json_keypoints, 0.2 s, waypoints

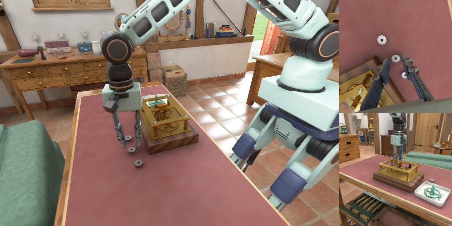R 642 -56 67, 0 0 -100, 98 -20 0, 34. Base. Camera 673 398 428, -29 -81 -52, -94 35 -1
{"arm": {"points": [641.5, -55.9, 187.4, 615.6, -50.4, 67.4, 668.0, -61.4, 67.5]}, "base": [0.0, 0.0, 0.000]}

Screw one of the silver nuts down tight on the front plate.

{"arm": {"points": [641.9, -56.2, 180.9, 616.0, -50.3, 60.8, 668.3, -62.2, 60.9]}}
